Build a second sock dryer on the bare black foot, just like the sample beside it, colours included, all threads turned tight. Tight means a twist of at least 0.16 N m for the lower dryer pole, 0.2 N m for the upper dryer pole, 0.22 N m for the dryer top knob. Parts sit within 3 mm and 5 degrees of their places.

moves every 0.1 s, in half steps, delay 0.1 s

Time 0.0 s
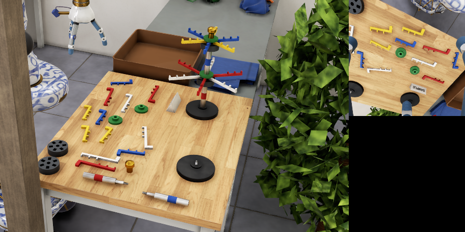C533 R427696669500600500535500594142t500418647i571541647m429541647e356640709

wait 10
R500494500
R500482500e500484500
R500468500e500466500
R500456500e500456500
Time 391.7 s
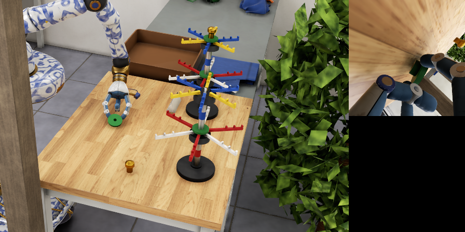C533 R460779671501562421501421438044t500529602i526515647m473516647e434666698

hold
hold
hold
R499500506
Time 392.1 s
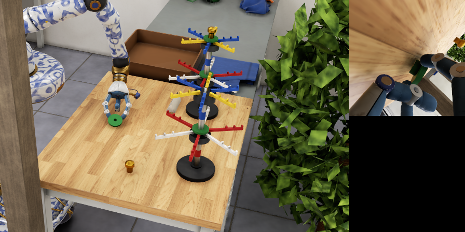C533 R460779671501562421501421438043t500529602i526515647m474515647e434666698

R499500512
R500500518m500500499
R499500520
R499496522
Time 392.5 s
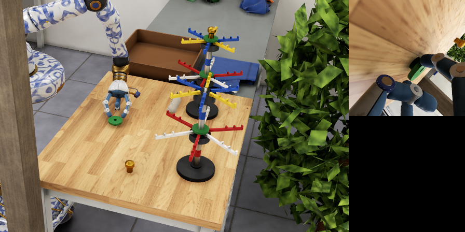C533 R460779674501562421501421438043t500529602i526515647m474515647e434666699

R500492525
R500486527
R500480527
R500486516
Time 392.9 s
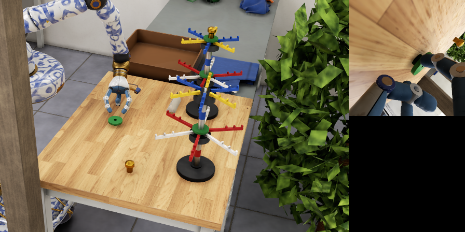C533 R460776679501562422501422438043t500529602i526515647m474515646e433665702

hold
hold
R499468504t500489511i496498490m504498491
R498438508500498498500t500463527i500500486m500500486
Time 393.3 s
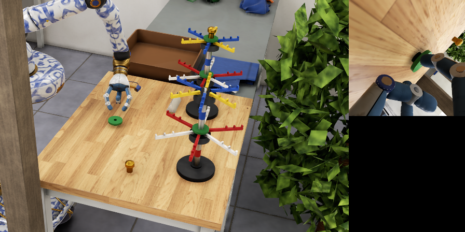C533 R460775681501562422501421438043t500528602i526515647m474515646e433664703

R497436497509488486500t500442531i506503492m494503493
R498448481518474473500t500449527i513508505m487508505
R496460472525464471500t500460518i515508510m486508510
R495470470531458474500t500476512i511507509m489507509
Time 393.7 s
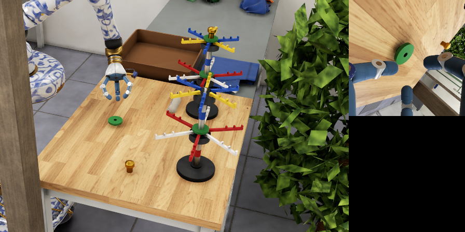C533 R460762679520567429500428431051t500473637i532519641m468519641e424649699

R495480470533454483500
R495488470532454493500
R497492469533454508500t500499500m499500500
R497494467533454518500t500498500
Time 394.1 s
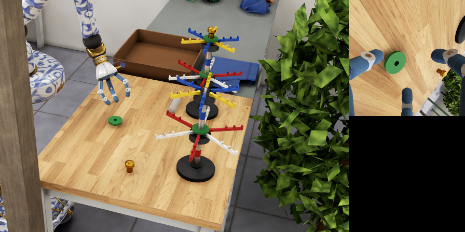C533 R460758674547578459519445419077t500455647i540524647m460524647e409633688

R499496467529460527500
R501500469523468532500t500499500
R505500479518478529500
R508500483515484526500e527514588
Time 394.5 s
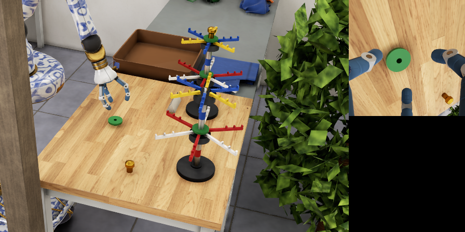C533 R459758667537592487550468420077t500453647i540524647m459523647e400627679

R512502484513486534500e546534587
R508512475510490543500e563550564
R504520474507494541500e566556536
R502528482507496532500
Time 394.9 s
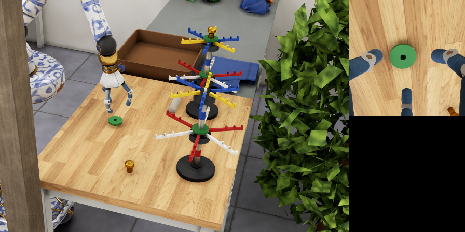C533 R460759663512599498564491424077t500453647i540524647m459523646e409633696

R500520492504500519500
hold
hold
hold
